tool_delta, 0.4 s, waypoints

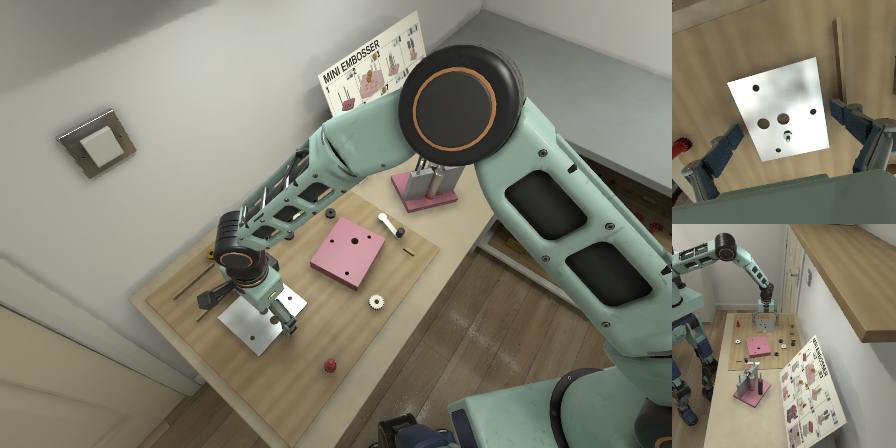R -122 728 264, 0 100 -1, -78 1 63, 138. Base. Camera 743, 4 83 56, 100 -4 0

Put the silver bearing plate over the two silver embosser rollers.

R500500499500500500453 B500500500
